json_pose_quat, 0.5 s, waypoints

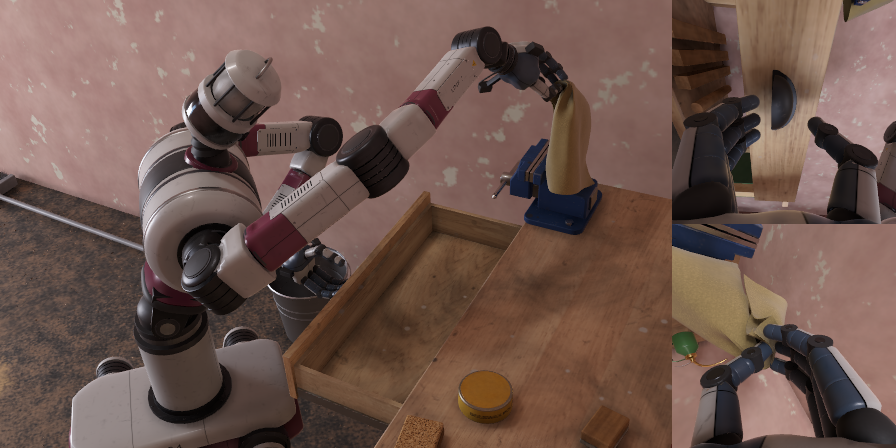R 899 -7 463, 80 24 -55, 4 89 45, 1, tips 0 -22 142, 23 -12 140, 0 -3 145, -23 -12 140. L 422 36 50, 71 -70 -1, 0 -1 100, 55, tips 0 37 145, 23 -36 146, 0 -35 146, -23 -36 147. Camera 187 -1385 1240, 14 80 -59, 97 -24 -10
{"right": {"position": [0.899, -0.007, 0.463], "rotation": [0.430, 0.121, 0.872, 0.199], "gripper": 0.001, "thumb": [0.000, -0.022, 0.142], "index": [0.023, -0.012, 0.140], "middle": [0.000, -0.003, 0.145], "ring": [-0.023, -0.012, 0.140]}, "left": {"position": [0.422, 0.036, 0.050], "rotation": [0.650, 0.655, 0.272, 0.272], "gripper": 0.055, "thumb": [0.000, 0.037, 0.145], "index": [0.023, -0.036, 0.146], "middle": [0.000, -0.035, 0.146], "ring": [-0.023, -0.036, 0.147]}}

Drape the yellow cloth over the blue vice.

{"right": {"position": [0.856, 0.034, 0.388], "rotation": [0.309, 0.127, 0.927, 0.169], "gripper": 0.000, "thumb": [0.000, -0.004, 0.135], "index": [0.023, -0.015, 0.138], "middle": [0.000, -0.016, 0.138], "ring": [-0.023, -0.016, 0.138]}, "left": {"gripper": 0.056, "thumb": [0.000, 0.038, 0.145], "middle": [0.000, -0.036, 0.146], "ring": [-0.023, -0.035, 0.146]}}
